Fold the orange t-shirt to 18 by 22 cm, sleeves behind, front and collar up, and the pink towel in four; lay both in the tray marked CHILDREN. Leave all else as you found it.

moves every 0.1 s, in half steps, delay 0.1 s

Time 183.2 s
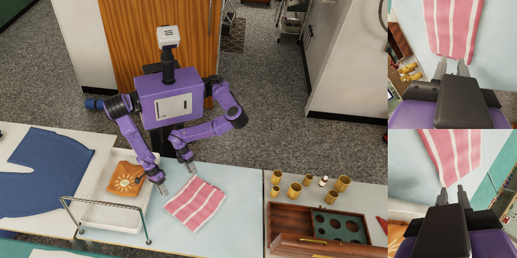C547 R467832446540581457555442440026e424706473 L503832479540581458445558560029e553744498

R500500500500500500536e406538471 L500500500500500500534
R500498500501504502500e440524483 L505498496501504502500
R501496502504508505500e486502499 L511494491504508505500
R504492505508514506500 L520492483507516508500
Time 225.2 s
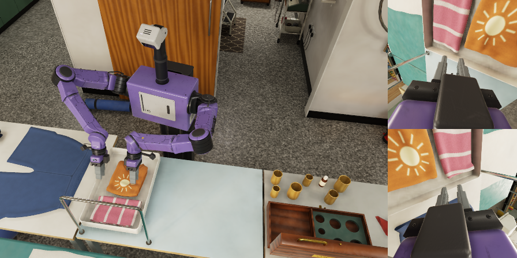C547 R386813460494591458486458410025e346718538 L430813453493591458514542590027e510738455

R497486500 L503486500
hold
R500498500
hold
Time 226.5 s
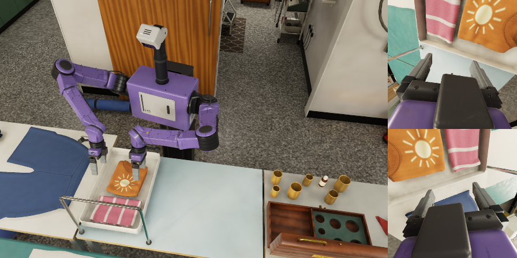C547 R385806470495594467486467407094e344715550 L438806462495594467514534593094e519732456

R494484539507500499500 L529484533
R496488530 L522488526504500499500
hold
L507496505503500500500
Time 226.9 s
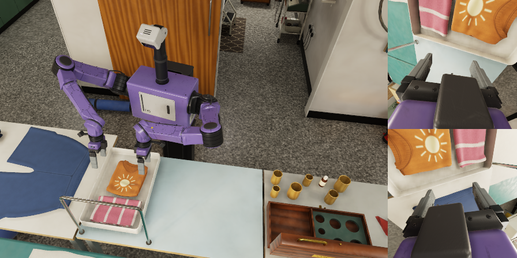C547 R384803476495595470486470406094e342715554 L443804467496595470514531594094e522730457

hold
R500500500
hold
hold
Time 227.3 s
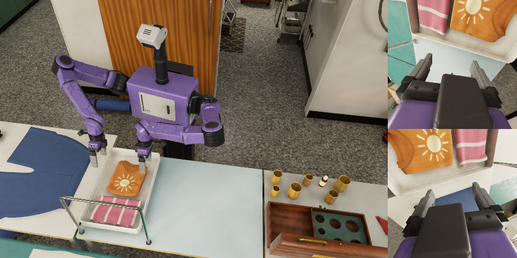C547 R384803477495595470486470406094e342715555 L443803468496596471514530594094e523730457

B497500500
B489500500
L500500503 B478500500
B466500500
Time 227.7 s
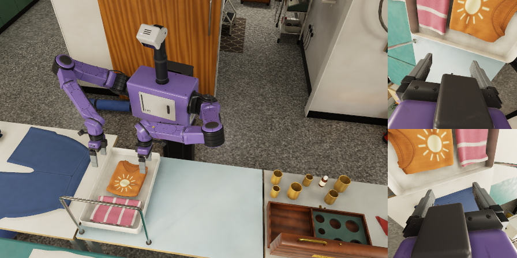C547 R384803478496596471486470406094e343715557 L444803469496596471514529595094e523730459

L504496510 B454500500
B445500500
B439500500
B434500500
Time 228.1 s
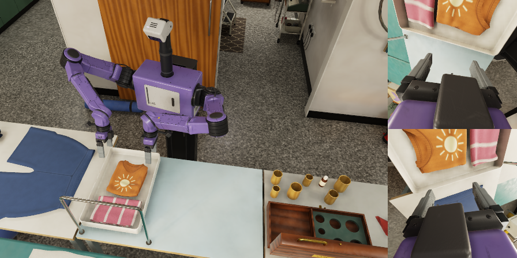C547 R392803498495595471486470406094e351715579 L451803489496596471514530594094e531730481

B432500500
B432500500
B435500500
B439500500
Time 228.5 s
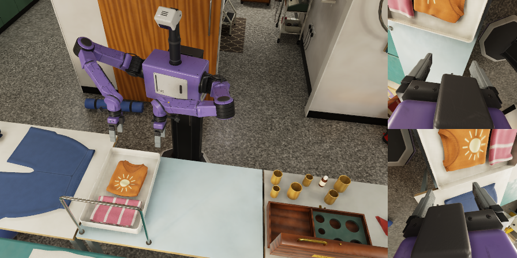C547 R401803524495595470486470406094e361715606 L461803516496595471514530594094e541730508

B446500500
B455500500
B466500500
B478500500
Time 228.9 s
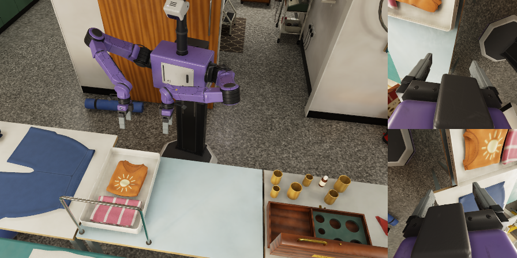C547 R409803545495595470486470406094e367715624 L468803536495595470514530594094e548729526

B490500500
hold
hold
hold
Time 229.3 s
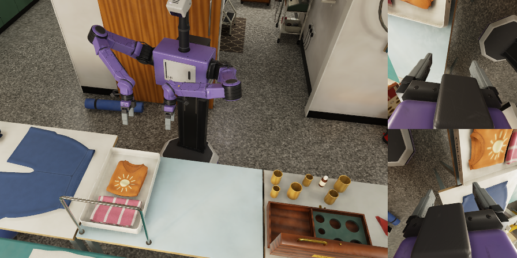C547 R410803548495595470486470406094e368715626 L469803539496595471514530594094e548729528

hold
hold
hold
hold
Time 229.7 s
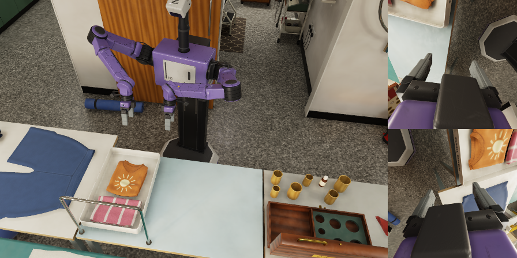C547 R410803548495595470486470406094e368715626 L469803539496595471514530594094e548729528

hold
hold
hold
hold
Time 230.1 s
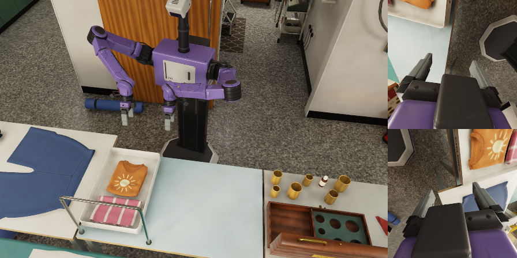C547 R410803548495595470486470406094e368715626 L469803539496596471514530594094e548730528

hold
hold
hold
hold
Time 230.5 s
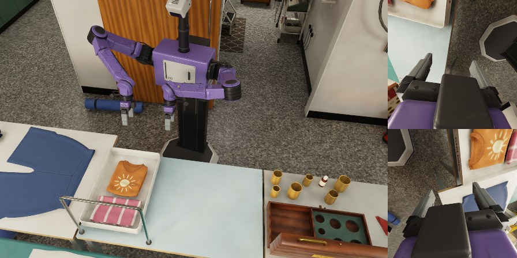C547 R410803548495595470486470406094e368715626 L469803539496596471514530594094e548729528

hold
hold
hold
hold
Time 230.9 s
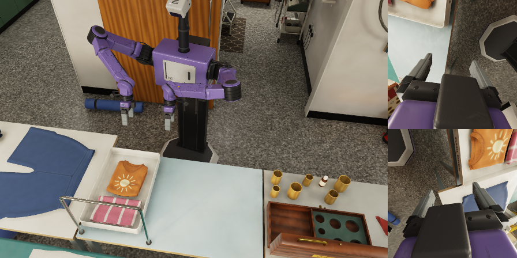C547 R410803548495595470486470406094e368715626 L469803539496596471514530594094e548729528

done
